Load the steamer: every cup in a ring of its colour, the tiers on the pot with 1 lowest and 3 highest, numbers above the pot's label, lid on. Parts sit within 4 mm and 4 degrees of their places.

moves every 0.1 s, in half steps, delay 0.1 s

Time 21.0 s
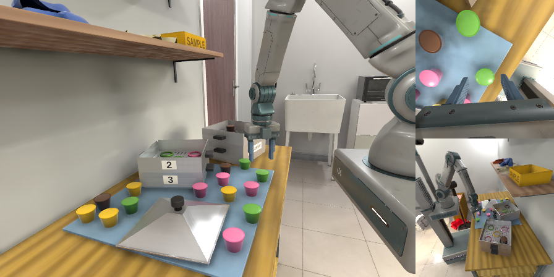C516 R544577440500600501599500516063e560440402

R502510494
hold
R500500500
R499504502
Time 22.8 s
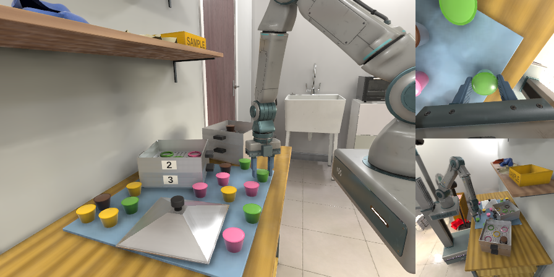C516 R545590438500600500599500515047e556448411

R499450502
R498424511
R496410524
R489402544
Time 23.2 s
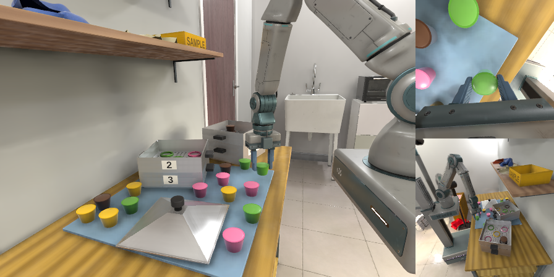C516 R545582439500600500599500515047e558443405

R486404559
R483412574
R481422584
R479438597
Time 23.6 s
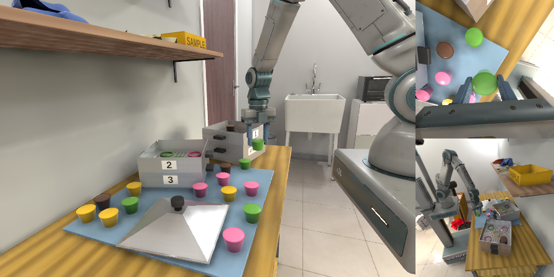C516 R542562450500600500599500515047e564436398

R476454605
R474472611
R474484611
R475498609
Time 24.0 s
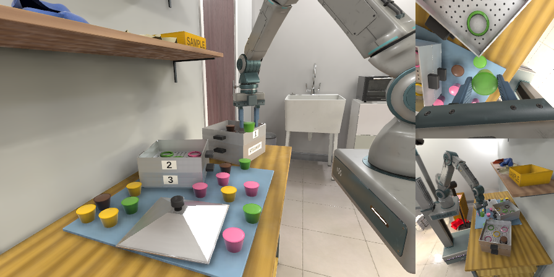C516 R538551471500600500599500515047e563440405

R477506601
R483514581
R486516559
R493510532
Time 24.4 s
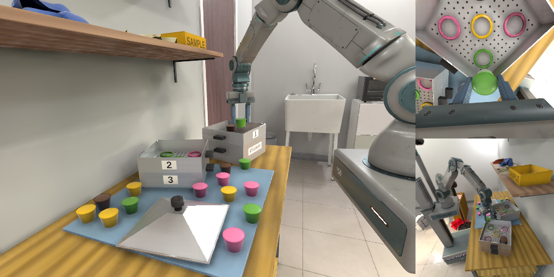C516 R534552492500600499599500515047e559451418

R498504511
hold
hold
R497526501500498500500
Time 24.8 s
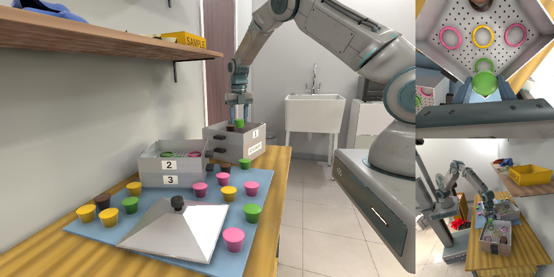C516 R533553496500600500599500515047e558455421

R499552502
R499568502
R500564500
R501546498
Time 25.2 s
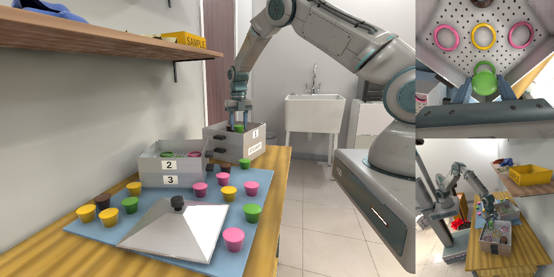C516 R533562496500600500599500516047e556459424

R500526500502500501516
hold
hold
hold
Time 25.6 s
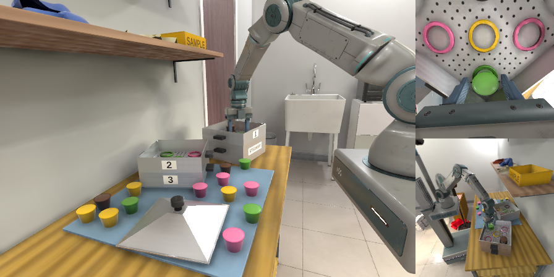C516 R533569496500600500599500516063e555461426

hold
hold
R500480500
R501456498
R500436486
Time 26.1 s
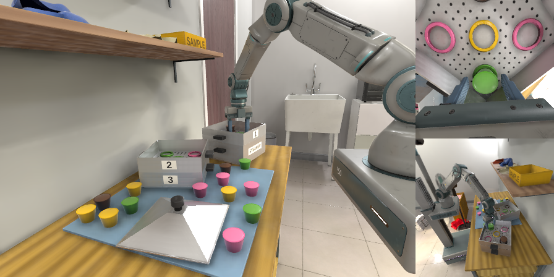C516 R532566496500600500599500516063e555461425

R502436465
R499454434
R500478405498500499500
R499498390
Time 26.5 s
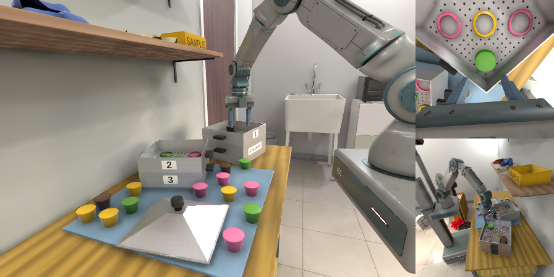C516 R533555486500600500599500516063e558451417

R499510390
R500518391
R499524392
R499528392
